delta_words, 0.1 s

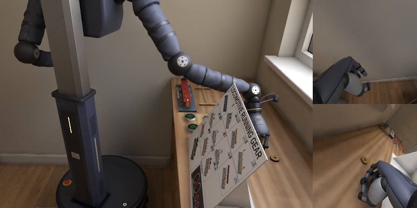R 414 654 828, 0 100 0, 14 0 -99, 9, tips 18 29 107, 18 63 108, 7 44 65, -10 41 58, -21 40 53. L -517 669 1418, 0 100 0, 38 0 -92, 10, tips 15 -29 124, 15 -64 126, 6 -44 74, -10 -40 66, -22 -39 59. Base. Camera 1418, 0 49 87, 100 -1 0

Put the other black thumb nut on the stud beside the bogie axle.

R left 2 up 25 away 8 close 9t499504498i501492496m500500498r500500500l500501499 L right 0t500500500i500500499m500500499r500500500l500500500 B500500500
